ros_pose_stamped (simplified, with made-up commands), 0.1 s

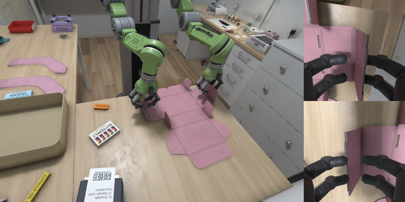R 530 -173 56, 0 -11 -99, -3 99 -11, 22, tips 18 -18 130, 18 20 131, -18 20 131, -18 -19 130. L 517 192 53, 0 13 -99, -4 99 13, 22, tips 19 18 130, 18 -20 130, -18 -20 130, -18 18 130. Base. Camera 972 -338 566, -63 30 -71, 35 93 8
right_pose: {position: {x: 0.5299, y: -0.1730, z: 0.0561}, orientation: {x: -0.015, y: 0.998, z: -0.053, w: 0.001}}
right_gripper: {position: 0.0222}
right_thumb: {thumb_x: 0.0184, thumb_y: -0.0183, thumb_z: 0.1296}
right_index: {index_x: 0.0184, index_y: 0.0199, index_z: 0.1306}
right_middle: {middle_x: -0.0184, middle_y: 0.0201, middle_z: 0.1308}
right_ring: {ring_x: -0.0184, ring_y: -0.0186, ring_z: 0.1305}
left_pose: {position: {x: 0.5175, y: 0.1916, z: 0.0535}, orientation: {x: 0.018, y: -0.998, z: -0.067, w: 0.001}}
left_gripper: {position: 0.0221}
left_thumb: {thumb_x: 0.0187, thumb_y: 0.0181, thumb_z: 0.1297}
left_index: {index_x: 0.0184, index_y: -0.0200, index_z: 0.1303}
left_middle: {middle_x: -0.0184, middle_y: -0.0200, middle_z: 0.1304}
left_ring: {ring_x: -0.0184, ring_y: 0.0181, ring_z: 0.1300}
base: {forward: 0.0000, left: 0.0000, turn_left: 0.000}

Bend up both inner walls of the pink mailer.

right_pose: {position: {x: 0.5286, y: -0.1551, z: 0.0558}, orientation: {x: -0.015, y: 0.999, z: 0.047, w: -0.001}}
right_gripper: {position: 0.0209}
right_thumb: {thumb_x: 0.0184, thumb_y: -0.0170, thumb_z: 0.1299}
right_index: {index_x: 0.0184, index_y: 0.0200, index_z: 0.1312}
right_middle: {middle_x: -0.0184, middle_y: 0.0204, middle_z: 0.1306}
right_ring: {ring_x: -0.0184, ring_y: -0.0179, ring_z: 0.1308}
left_pose: {position: {x: 0.5180, y: 0.1730, z: 0.0562}, orientation: {x: 0.018, y: -0.999, z: 0.031, w: 0.000}}
left_gripper: {position: 0.0210}
left_thumb: {thumb_x: 0.0188, thumb_y: 0.0168, thumb_z: 0.1292}
left_index: {index_x: 0.0184, index_y: -0.0202, index_z: 0.1304}
left_middle: {middle_x: -0.0184, middle_y: -0.0202, middle_z: 0.1304}
left_ring: {ring_x: -0.0184, ring_y: 0.0175, ring_z: 0.1300}
base: {forward: 0.0001, left: 0.0001, turn_left: 0.000}
